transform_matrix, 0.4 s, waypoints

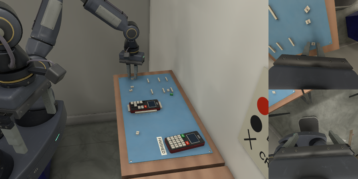R 285 -119 218, 0 0 -100, 0 -100 0, 110. L 391 454 22, 0 0 -100, -99 14 0, 22. Base. Camera 559 -406 533, -15 81 -56, 99 17 -3
right matrix: 1.000 0.000 -0.002 0.285 0.000 -1.000 -0.001 -0.119 -0.002 0.001 -1.000 0.218; gripper: 0.110
left matrix: -0.145 -0.989 -0.002 0.391 -0.989 0.145 -0.004 0.454 0.004 0.001 -1.000 0.022; gripper: 0.022
base: 0.000 0.000 0.000

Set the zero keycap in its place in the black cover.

right matrix: 1.000 0.000 -0.003 0.285 0.000 -1.000 -0.001 -0.119 -0.003 0.001 -1.000 0.218
left matrix: -0.153 -0.988 -0.002 0.391 -0.988 0.153 -0.005 0.454 0.005 0.001 -1.000 0.015
